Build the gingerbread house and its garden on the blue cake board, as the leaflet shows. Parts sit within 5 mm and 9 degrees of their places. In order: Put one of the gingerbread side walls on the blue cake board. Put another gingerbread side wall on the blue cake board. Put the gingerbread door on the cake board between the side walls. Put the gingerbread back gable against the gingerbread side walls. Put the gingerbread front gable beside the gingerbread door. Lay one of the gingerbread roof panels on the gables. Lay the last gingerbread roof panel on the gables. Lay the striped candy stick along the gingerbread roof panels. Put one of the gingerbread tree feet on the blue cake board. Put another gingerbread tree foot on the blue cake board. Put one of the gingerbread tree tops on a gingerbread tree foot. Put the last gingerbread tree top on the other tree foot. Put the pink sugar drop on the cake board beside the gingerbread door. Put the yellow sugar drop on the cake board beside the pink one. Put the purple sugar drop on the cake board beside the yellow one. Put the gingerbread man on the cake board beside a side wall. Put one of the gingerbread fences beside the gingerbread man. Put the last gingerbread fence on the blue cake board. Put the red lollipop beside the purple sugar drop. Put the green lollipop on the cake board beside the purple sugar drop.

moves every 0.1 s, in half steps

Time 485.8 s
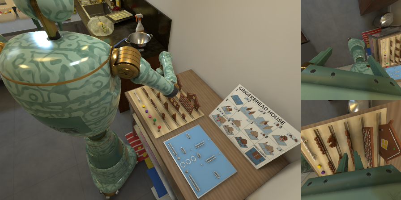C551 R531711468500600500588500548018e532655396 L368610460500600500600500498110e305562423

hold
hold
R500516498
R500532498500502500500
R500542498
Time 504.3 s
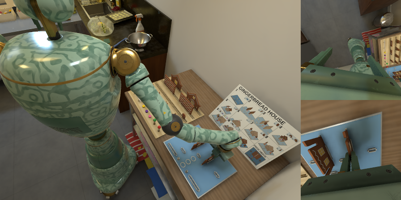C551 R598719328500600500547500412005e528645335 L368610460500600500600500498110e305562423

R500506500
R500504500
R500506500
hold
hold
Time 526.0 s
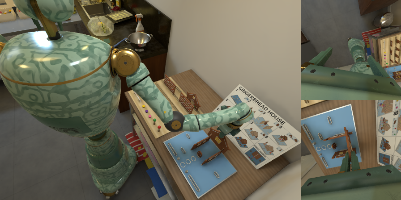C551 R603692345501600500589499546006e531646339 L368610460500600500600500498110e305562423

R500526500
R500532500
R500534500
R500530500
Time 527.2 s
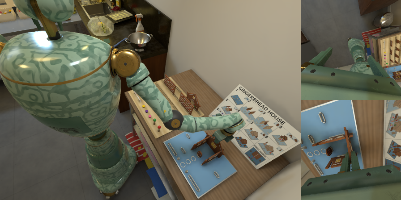C551 R603710345501600500589499546006e531649343 L368610460500600500600500498110e305562423

R500502500
hold
R500500498
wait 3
R498500500500500500512
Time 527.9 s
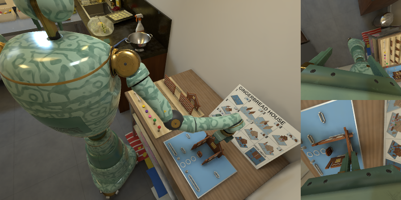C551 R603710345501600500589499546006e530649343 L368610460500600500600500498110e305562423

hold
hold
hold
R502486500
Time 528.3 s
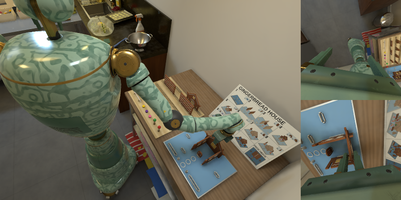C551 R603710345501600500589499546018e530649343 L368610460500600500600500498110e305562423

R502466500e500498498
R501442504
R496426513
R491432538500500500482
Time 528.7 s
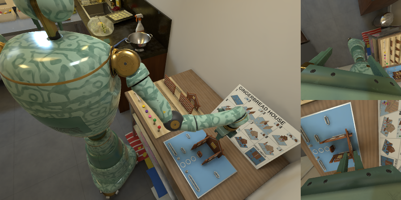C551 R603697347501600500589499546017e530648341 L368610460500600500600500498110e305562423

R484460573
R479486600
R477498611e503520536
R478502613
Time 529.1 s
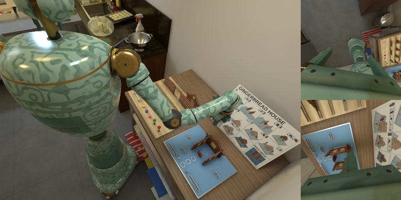C551 R599694368501600500589499546000e530651345 L368610460500600500600500498110e305562423

R477502611
R477502611500498502500
R475502611e515506546
R477500611e514506550
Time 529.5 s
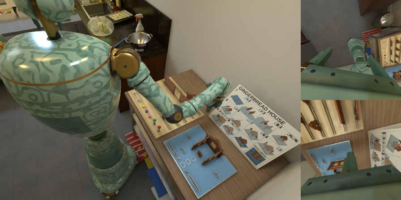C551 R594695391501600499588500547000e533653354 L368610460500600500600500498110e305562423

R477500611e516504552
R477500611e517500554
R477502609e516496560
R477500609e515494564
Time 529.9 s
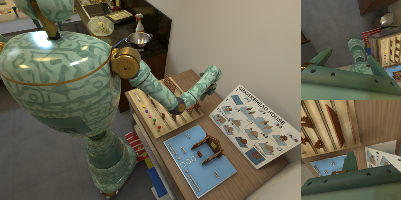C551 R590695415500600499588500547000e536653366 L368610460500600500600500498110e305562423

R477500609e513494567
R482506591502500500518
R488518562
R494522532
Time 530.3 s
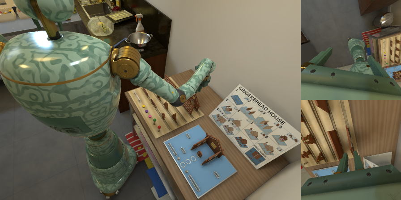C551 R587697431500600500588500547018e539652378 L368610460500600500600500498110e305562423

R498514511
R500506500
hold
hold
R498500500
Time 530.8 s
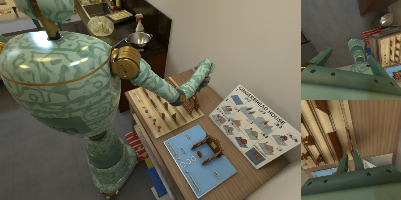C551 R587699432500600500588499547018e538652379 L368610460500600500600500498110e305562423

hold
hold
hold
R500516500
R500536498
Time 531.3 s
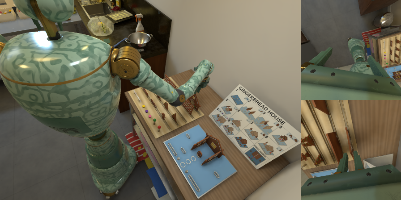C551 R587701432500600500588500547018e538653379 L368610460500600500600500498110e305562423

R500546498500498500500
R500548498
R500538500500500500500
R500526500
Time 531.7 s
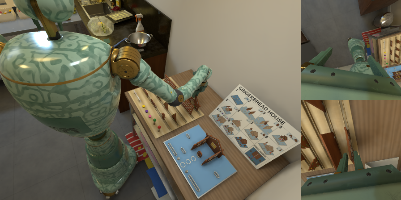C551 R587710432500600500588500547018e536654380 L368610460500600500600500498110e305562423

R500512500
hold
hold
R500498498500500500489
hold
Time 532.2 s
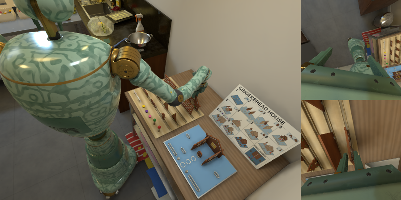C551 R587711432500600500588500547006e536654380 L368610460500600500600500498110e305562423

hold
R500500500
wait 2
R500486500
R500472500
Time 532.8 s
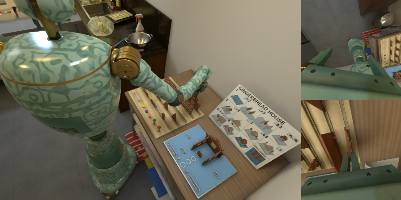C551 R587710432500600500588500547006e536654380 L368610460500600500600500498110e305562423

R500464500
R500464498
R500476498
hold
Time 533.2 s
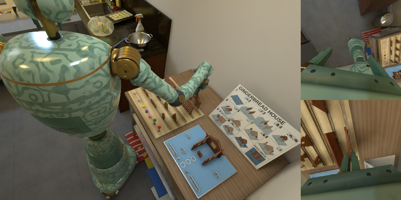C551 R587704432500600500588500547006e537653379 L368610460500600500600500498110e305562423

hold
R500474500
R500444498e508492498
R500422488e512486489
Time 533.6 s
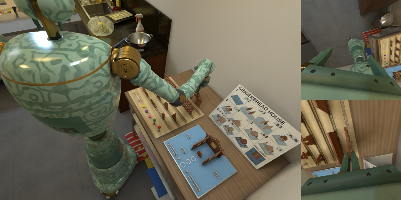C551 R587696431500600500588500547006e538652378 L368610460500600500600500498110e305562423

R498416472
R499424443e524468438
R498442417e521464410
R494466399e508468396
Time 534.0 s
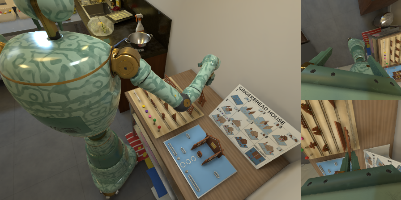C551 R586682418501600501588499547006e542647366 L368610460500600500600500498110e305562423

R494484389
R493494385e475490407
R493498385e468488411
R495498385e462494422
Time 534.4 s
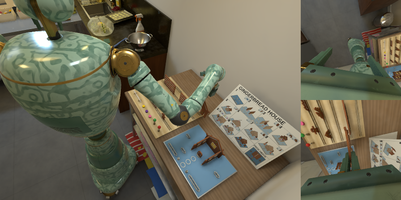C551 R584681394501600501588499547006e537645346 L368610460500600500600500498110e305562423

R495498385498502502500e456502433
R495498385e452506442
R495498385e451506447
R495498385e450506453
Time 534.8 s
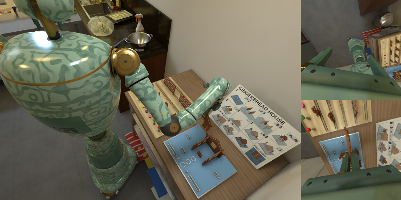C551 R583680370500600500588500547006e526646334 L368610460500600500600500498110e305562423

R495500383e451506459
R495498383e454504464
R495500385e459504469
R496504389498502498500e463494467
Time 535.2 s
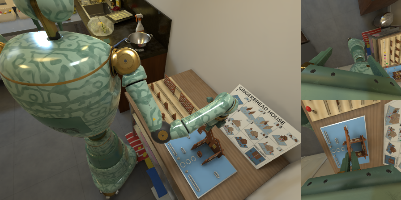C551 R582680346500600500589500546006e517647326 L368610460500600500600500498110e305562423

R496512397
R498526429
R499540464
R500532490
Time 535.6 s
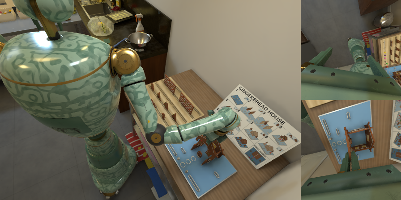C551 R581686333500600500589500546006e512649325 L368610460500600500600500498110e305562423

R500514498
R500502500
hold
hold
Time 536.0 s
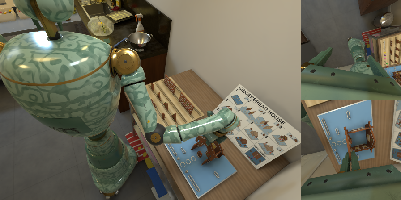C551 R581687333501600499589500546006e511650326 L368610460500600500600500498110e305562423

hold
hold
hold
R500508500
R498518500502498500500
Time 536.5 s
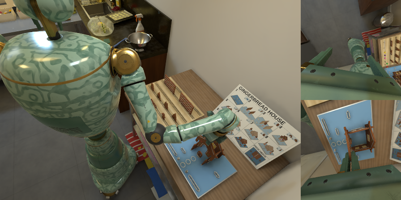C551 R581688333501600499589500546006e511651327 L368610460500600500600500498110e305562423

R498520500
R500518500
R500522500
R500526500e496518519
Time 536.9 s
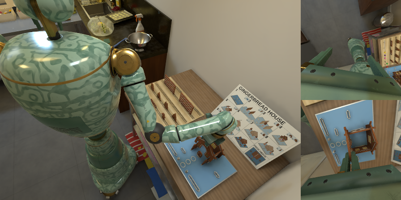C551 R581692333501600500588499547006e510653329 L368610460500600500600500498110e305562423

R500532500
R500534500
R498532500
R498526500
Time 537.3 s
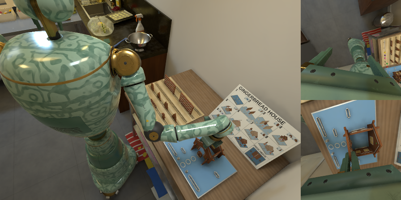C551 R581700333500600500588500547006e509657333 L368610460500600500600500498110e305562423

R500526500
R500530500
R500532500
R500530500
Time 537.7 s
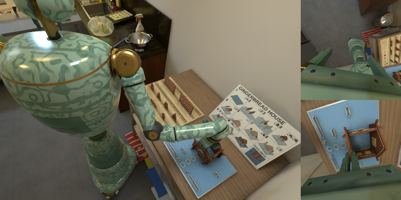C551 R581706333500600500588500547006e509659334 L368610460500600500600500498110e305562423

R500522500
R500512500
R500506500
hold
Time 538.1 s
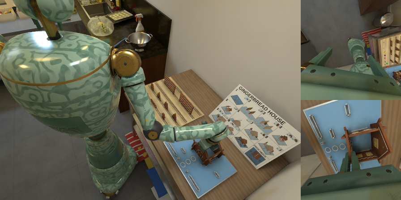C551 R581709333501600500588500547006e509659335 L368610460500600500600500498110e305562423

R500502500
hold
hold
hold
R500498500500500500512
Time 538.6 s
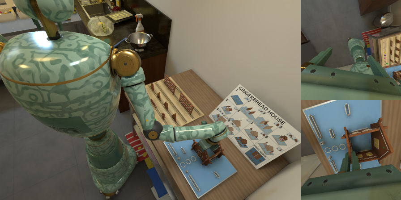C551 R581710333501600500588500547006e509659335 L368610460500600500600500498110e305562423

hold
hold
hold
R500490500e499504504
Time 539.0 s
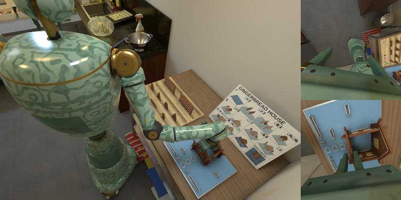C551 R581710333501600500588500547018e509659335 L368610460500600500600500498110e305562423

R500470500
R498446502
R499428506
R496434531500500500482
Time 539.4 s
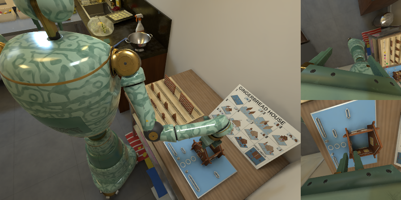C551 R581698335501600500589499546018e509657333 L368610460500600500600500498110e305562423

R493460567e509496502
R488484594e509506516
R489498606e513510522
R489504606e518500511
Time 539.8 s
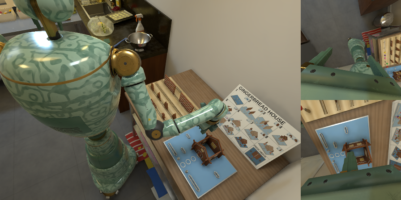C551 R579695354501600499589499547000e511658335 L368610460500600500600500498110e305562423

R486504605e525490503
R486504605e527492513
R487504607e531500531
R487504609e532504538
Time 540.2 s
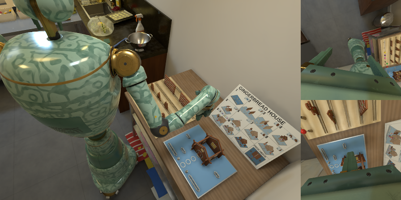C551 R577695377501600499588499547000e516657338 L368610460500600500600500498110e305562423

R487504607e535504544
R489504606e536504548
R488504604e535502554
R488502604e534502558
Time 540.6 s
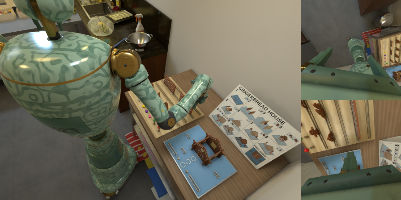C551 R575697399501600500589500547000e524658348 L368610460500600500600500498110e305562423

R488502604e533500565
R488508602e528502568
R489514596e518504570
R493526575502498502518e506510560
